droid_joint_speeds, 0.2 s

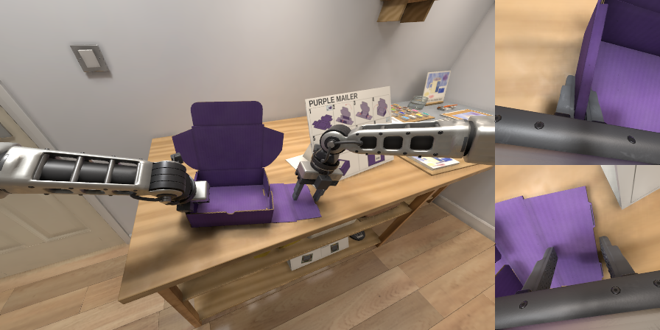R joints 101 54 -117 100 -81 65 -133, 451 -247 17, 2 14 -99, -8 -99 -14, 60. L joints 96 32 -114 113 -125 64 -91, 478 98 23, 49 -4 -87, -7 -100 1, 9. Torso joints 377. Base. Head -8 38. Camera 124 -12 423, 78 -11 -62, -14 -99 0

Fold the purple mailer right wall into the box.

[-0.01, -0.09, 0.03, -0.02, 0.02, 0.01, 0.04, 0.46, 0.00, 0.00, 0.00, 0.00, 0.00, 0.00, 0.00, 0.94, 0.000, 0.000, 0.000, 0.00, 0.00, 0.00]
